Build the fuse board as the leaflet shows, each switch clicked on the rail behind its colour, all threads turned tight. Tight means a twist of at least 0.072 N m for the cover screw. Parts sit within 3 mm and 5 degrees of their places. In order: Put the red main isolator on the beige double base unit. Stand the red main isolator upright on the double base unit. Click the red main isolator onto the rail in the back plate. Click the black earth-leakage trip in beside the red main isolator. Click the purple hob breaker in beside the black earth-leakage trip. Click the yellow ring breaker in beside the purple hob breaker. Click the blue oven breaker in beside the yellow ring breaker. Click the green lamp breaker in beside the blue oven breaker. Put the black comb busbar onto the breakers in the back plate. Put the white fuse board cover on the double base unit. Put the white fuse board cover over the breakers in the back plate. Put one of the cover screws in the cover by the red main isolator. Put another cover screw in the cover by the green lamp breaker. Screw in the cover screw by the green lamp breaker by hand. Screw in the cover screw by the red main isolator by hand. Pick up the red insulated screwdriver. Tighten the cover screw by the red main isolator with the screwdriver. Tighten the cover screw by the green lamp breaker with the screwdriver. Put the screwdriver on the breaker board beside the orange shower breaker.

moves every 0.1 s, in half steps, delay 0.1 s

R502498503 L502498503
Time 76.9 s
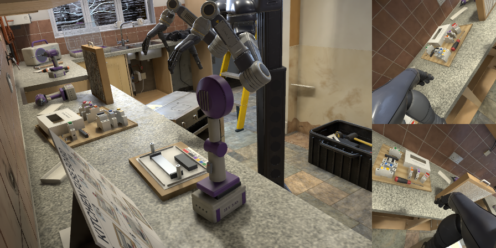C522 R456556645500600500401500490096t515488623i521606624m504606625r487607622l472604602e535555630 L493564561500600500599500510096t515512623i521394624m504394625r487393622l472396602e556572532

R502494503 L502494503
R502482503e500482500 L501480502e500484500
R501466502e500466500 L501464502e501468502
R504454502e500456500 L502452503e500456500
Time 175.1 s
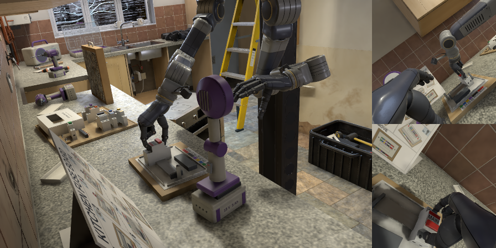C522 R463604472499600500412499453025t516518624i518570626m506545562r490543556l478542551e488559564 L536579469437577485574564518096t515512623i521394624m504394625r487393622l472396602e568585545

hold
hold
R498500501
R499498503
R499494503
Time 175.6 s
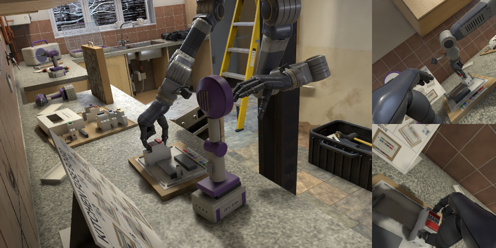C522 R463604473498600500412498453025t516518624i518570626m506545562r490543556l478542551e488559564 L537579469437576485574564518096t515512623i521394624m504394625r487393622l472396602e568585545

R498492501
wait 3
R501498502t501517497i500484496
R501500502t499500500i500499500
R499498503t500499500i500501500
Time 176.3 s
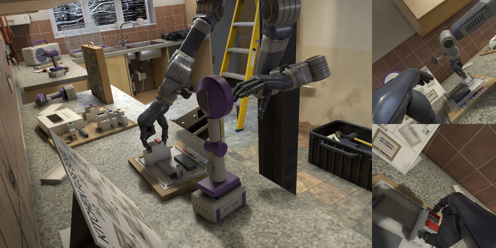C522 R463604472498600500412498453025t516517624i518570626m506545562r490543556l478542551e488559564 L537579469437576485574564518096t515512623i521394624m504394625r487393622l472396602e568585545

R499490503t500498500i501503500
R499462503t500497500i500503500
R497436507500498500500t500494500i500508500m500499503r500499502l500499501
R486434526503488501500t499493500i498510500m500499507r500496503l501498505
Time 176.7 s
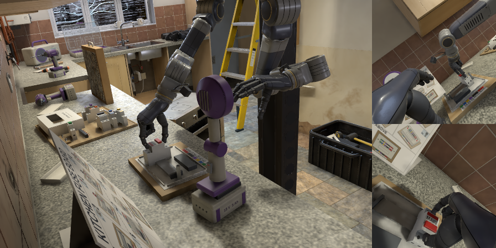C522 R462600472498600500412498453030t516514624i518574626m506545562r490543556l478542551e487559564 L536579469437577485574564518096t515512623i521394624m504394625r487393622l472396602e568585545

R471446547504476502500t500496500m500498507r500499505l500499503
R453472568505466504500t500499500i498504500m500500506r500499503l501499505
R443492582507458503500t500501500m500500505r500501505l501499504e459528584
R439500587508454505500i499501499m500501504e463526590
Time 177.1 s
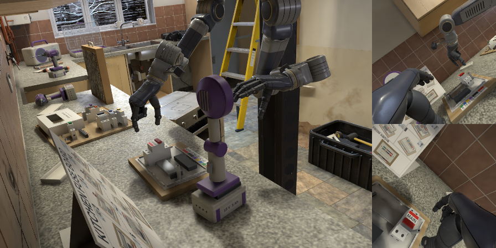C522 R456589481496600502421498439040t515508624i516583626m506543570r490541560l478540555e480561573 L537579469437576485574564518096t515512623i521394624m504394625r487393622l472396602e568585545

R439500587506454506500r500501503l500499502e473524587
R441500586506454506500r500500502e482520583
R441500586504454507500l500500501e486514578
R441500586504456507500
